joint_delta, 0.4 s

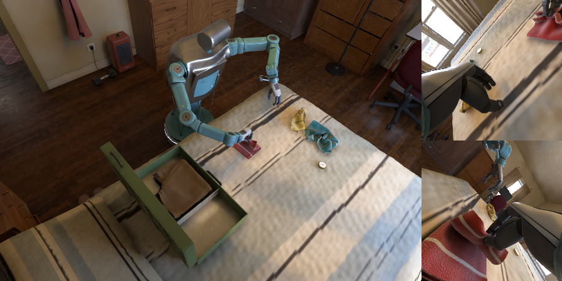R joints 79 24 -57 58 118 -62 -83, 665 -61 85, 14 46 -88, -2 89 46, 3, tips 13 29 124, 17 47 124, 4 47 126. L joints 116 66 -99 120 63 -63 53, 566 267 146, -4 0 -100, -99 14 4, 40, tips 15 -20 124, 21 -74 125, 4 -74 125. Torso joints 113. Base. Camera 1235 -1018 1409, -42 45 -79, 66 75 7

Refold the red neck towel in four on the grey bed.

R475497530446528466436497t503520494i503488495m500494496 L500500500500500500500501t500500500i500500500m500500500 B500500500
